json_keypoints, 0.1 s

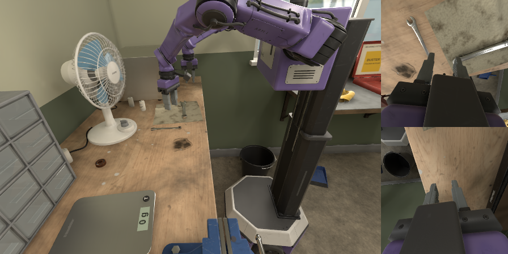R 486 -270 251, 0 0 -100, 98 18 0, 31. L 531 78 251, 0 0 -100, -39 -92 0, 42. Base. Camera 340 810 592, 13 -84 -53, -99 -11 -5
{"right": {"points": [486.1, -269.9, 371.2, 461.1, -274.1, 251.1, 511.3, -265.0, 251.2]}, "left": {"points": [530.6, 78.3, 371.2, 518.7, 49.3, 251.3, 543.1, 106.6, 251.2]}, "base": [0.0, 0.0, 0.000]}

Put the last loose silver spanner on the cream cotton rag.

{"right": {"points": [486.2, -269.6, 371.2, 461.2, -273.9, 251.1, 511.4, -264.8, 251.2]}, "left": {"points": [537.4, 98.5, 370.5, 531.1, 67.8, 250.6, 544.3, 128.7, 250.5]}, "base": [0.0, 0.0, 0.001]}
